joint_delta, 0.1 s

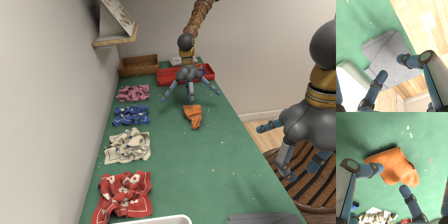R joints 39 74 -115 92 78 -56 -32, 658 -106 85, 1 22 -98, 1 98 22, 55, tips 0 -38 179, 146 0 158, 0 37 179, -143 0 160. L joints 94 65 -93 113 66 -97 33, 502 555 238, 0 0 -100, -97 -24 0, 35, tips 0 27 179, 146 0 157, 0 -27 179, -146 0 158. Torso joints 479. Base. Camera 788 893 644, -1 -85 -52, -99 7 -10

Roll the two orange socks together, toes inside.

R521499502503512501476501t500500500i500500500m500501500r496500496 L500500500500500500500501t500500500i500500500m500500500r500500500 B500500500
